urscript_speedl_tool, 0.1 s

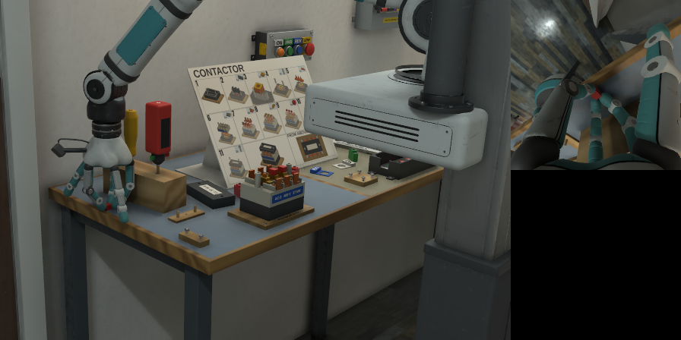R -290 533 1402, 0 100 0, 68 0 73, 13, tips 0 -15 146, 101 -33 139, 8 11 146, -8 11 147, -98 -32 141. Base. Camera 548, 1 30 95, 100 -4 0

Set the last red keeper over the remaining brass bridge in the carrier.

speedl(in_tool([0.000, 0.000, -0.030, 0.00, 0.00, 0.00]), a=5)
rq_move(255)
set_thumb([0.000, 0.000, 0.000])
set_index([-0.010, 0.003, 0.012])
set_middle([0.000, 0.000, 0.000])
set_ring([0.000, 0.000, 0.000])
set_little([0.000, 0.000, 0.000])
set_base([0.000, 0.000, 0.00])
